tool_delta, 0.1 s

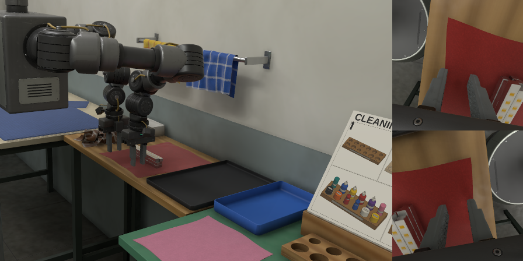R -178 560 1533, -1 100 0, -79 0 -62, 28. L -284 559 1669, 1 100 0, 79 -1 62, 30. Base. Camera 598, 1 27 96, 100 -5 0

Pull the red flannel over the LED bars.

R501503506 L497500506501500500500 B500500500
